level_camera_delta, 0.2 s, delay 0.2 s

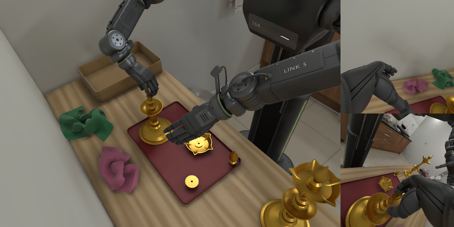R -129 609 662, -1 100 -1, 89 0 -46, 36, tips 13 15 105, 17 64 105, 3 64 106, -10 64 102, -24 65 92. L -12 518 427, -42 77 48, 75 0 66, 81, tips 13 10 103, 18 -89 104, 3 -89 105, -11 -90 102, -24 -88 86. Base. Camera 1696, -6 75 66, 100 8 0

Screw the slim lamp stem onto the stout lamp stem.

R502499500500493500501t500500500i500500500m500500500r500499500l500500500 L501500501t500500500 B500500500
